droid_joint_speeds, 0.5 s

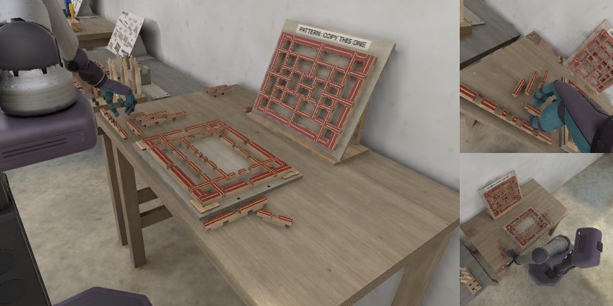R joints -82 52 -18 113 98 -23 -28, 334 356 884, 5 0 -100, 100 -1 5, 22, tips 15 28 125, 24 65 125, 6 65 125, -10 41 66, -21 40 59. Torso joints 782. Base. Camera -10 -769 1377, 51 70 -50, 82 -57 3

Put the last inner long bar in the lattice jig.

[-0.02, 0.08, 0.07, -0.11, 0.11, -0.08, -0.05, 0.77, 0.000, 0.000, 0.000, 0.000, 0.000, 0.000, 0.000, 0.000, 0.000, 0.000, 0.000, 0.000, 0.000, 0.000, 0.000, 0.000, 0.000, 0.000, 0.000]
